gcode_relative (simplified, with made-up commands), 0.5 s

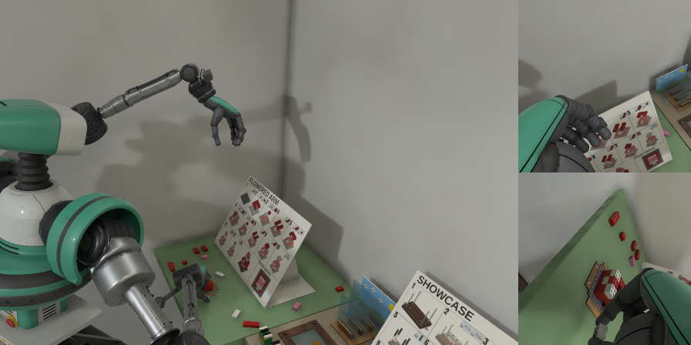R 369 -213 42, 45 -24 -86, 50 87 1, 4, tips 15 33 124, 16 58 126, 6 45 64, -10 42 57, -22 41 52. L 510 -197 499, -27 -22 -94, -82 57 11, 45, tips 15 -17 124, 21 -77 125, 4 -77 125, -13 -77 122, -28 -80 109. Base. Camera -427 -862 878, 79 47 -38, 52 -85 3

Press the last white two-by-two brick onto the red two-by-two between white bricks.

T1 G91 G1 X0.7 Y-20.4 Z-24.8 A-8.5 B-14.5 C-1.1 S0.0
T1 M100 (thumb) -0.1 1.6 -1.0
T1 M100 (middle) 0.0 0.1 -1.4
T2 G91 G1 X0.0 Y0.0 Z0.0 A0.0 B0.0 C0.0 S45.1
